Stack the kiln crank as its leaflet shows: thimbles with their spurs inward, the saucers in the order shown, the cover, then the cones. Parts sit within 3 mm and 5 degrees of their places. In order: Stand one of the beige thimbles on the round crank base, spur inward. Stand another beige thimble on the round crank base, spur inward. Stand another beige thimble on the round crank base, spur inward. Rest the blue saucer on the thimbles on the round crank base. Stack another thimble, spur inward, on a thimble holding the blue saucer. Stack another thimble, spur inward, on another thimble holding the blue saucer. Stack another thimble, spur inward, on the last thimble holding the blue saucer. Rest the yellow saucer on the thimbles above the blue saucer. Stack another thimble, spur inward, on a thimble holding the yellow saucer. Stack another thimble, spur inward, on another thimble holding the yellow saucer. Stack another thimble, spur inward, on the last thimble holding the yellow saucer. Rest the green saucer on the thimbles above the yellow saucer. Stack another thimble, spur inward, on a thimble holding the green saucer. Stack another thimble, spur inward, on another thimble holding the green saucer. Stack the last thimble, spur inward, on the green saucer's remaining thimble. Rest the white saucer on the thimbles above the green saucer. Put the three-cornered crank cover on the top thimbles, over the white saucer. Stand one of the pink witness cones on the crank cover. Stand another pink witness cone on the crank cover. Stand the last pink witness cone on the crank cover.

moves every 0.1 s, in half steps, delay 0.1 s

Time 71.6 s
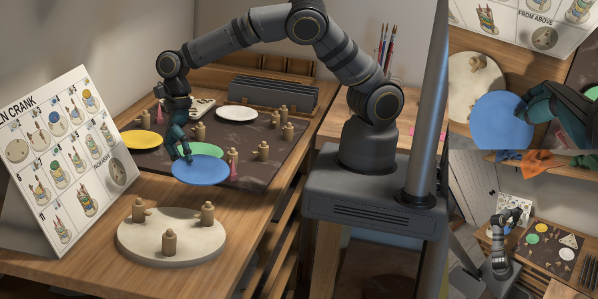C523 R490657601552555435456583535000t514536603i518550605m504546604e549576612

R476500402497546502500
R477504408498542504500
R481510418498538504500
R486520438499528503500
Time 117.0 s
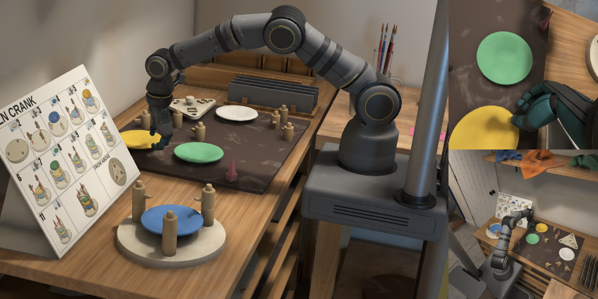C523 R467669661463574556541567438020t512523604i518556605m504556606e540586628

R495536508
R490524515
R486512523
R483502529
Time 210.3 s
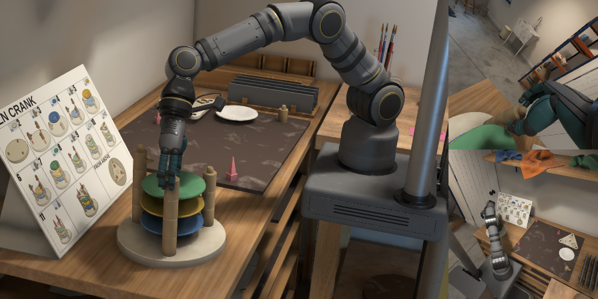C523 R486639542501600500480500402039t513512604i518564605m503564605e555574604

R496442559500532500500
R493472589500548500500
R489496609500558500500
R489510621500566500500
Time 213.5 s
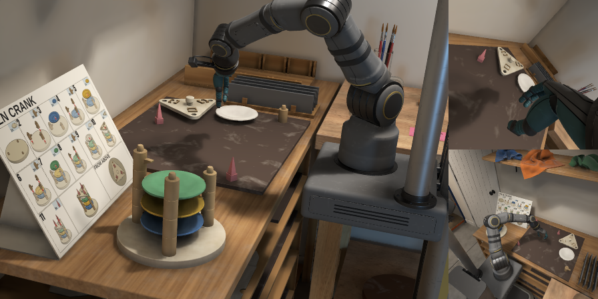C523 R509649687500600500517500599039t513513604i518565606m503565605e557571608

R573518587500568500500
R573516587502568499500
R573516587502568499500
R574516588502568499500
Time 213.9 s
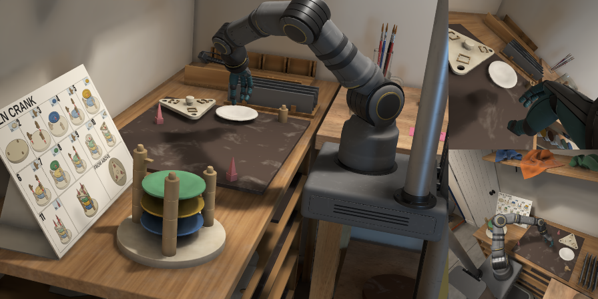C523 R522652702500600500556501583039t513513604i518565606m503565605e547577616

R574516588500568500500
R574516588500568500500
R573516587500568500500
R573518587500568500500
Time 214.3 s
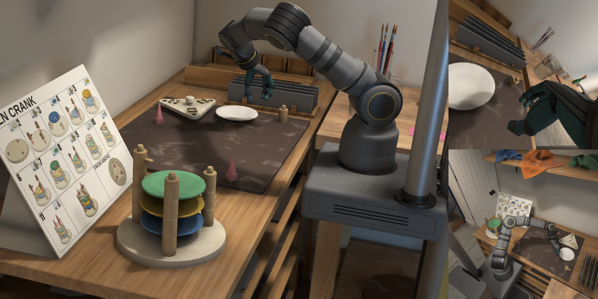C523 R535655717500600500585500552039t513513604i518565606m503565605e540586631

R573518587500566500500
R571516583500564500500
R565514577500560500500
R552510560500546500500
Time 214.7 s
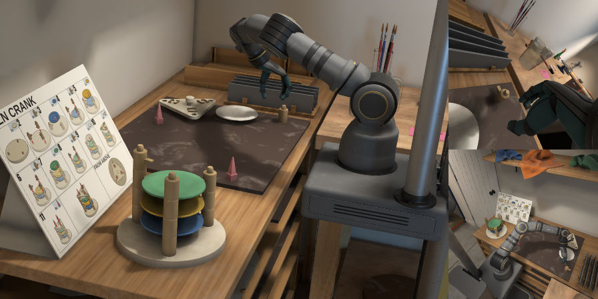C523 R548658733500600500599500513039t513513604i518565606m503565605e541596652

R535508539500532500500
R517504520
hold
hold
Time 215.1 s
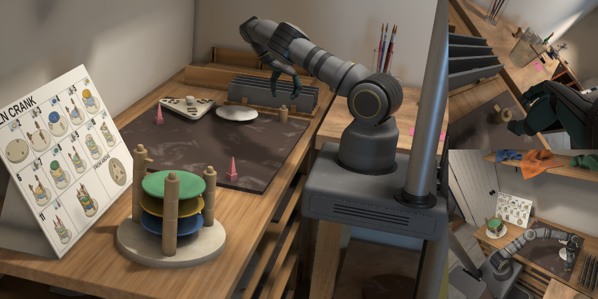C523 R556660741501600499599499489039t513513604i518565606m503565605e547603666

hold
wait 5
R501500497
hold
hold
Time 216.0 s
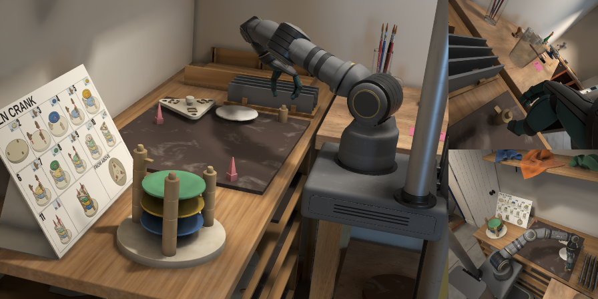C523 R556660741500600499599500489039t513513604i518565606m503565605e547603666

hold
R502522499503502501500
R502546499503504501500
R502566499
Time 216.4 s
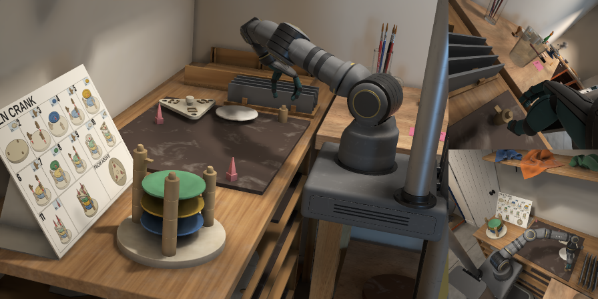C523 R556662741500600500599500489039t513513604i518565606m503565605e546603665

R503568501
R501554502
R500536500
R500516500
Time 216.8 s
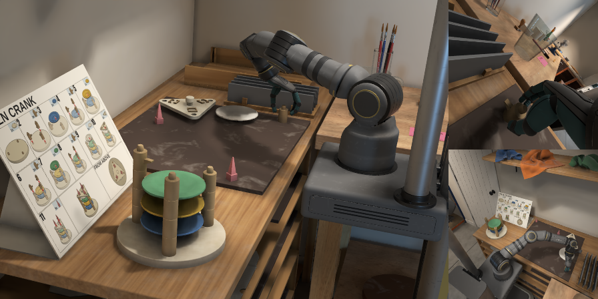C523 R556673741500600501599500488039t513513604i518565606m503565605e546608666

hold
hold
Rt500503500i500496500m500497500
Rt500508500i500491500m500492500
Rt500512500i500487500m500488500
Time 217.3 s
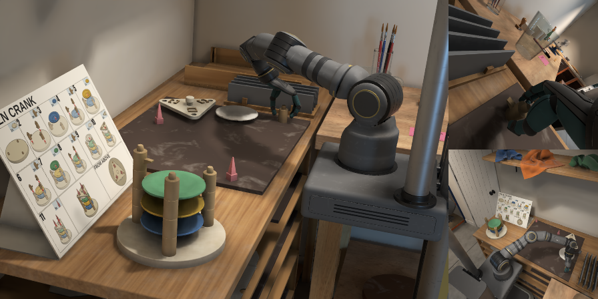C523 R556674741500600501599500488038t513514604i518565606m503565605e546609666

Rt500511500i500488500m500488500
Ri500498499m500495500
Rt500502499i500494498m500500499
Rt501509497i499491497m500498498
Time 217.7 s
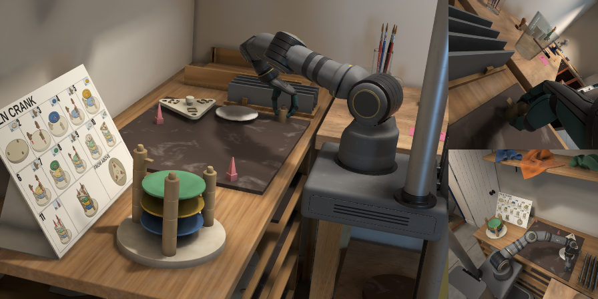C523 R556674741500600501599500488022t513520605i518556607m503554606e546609666

Rt501515495i499487496m500496497
Rt502518495i499487496m501495498
hold
hold
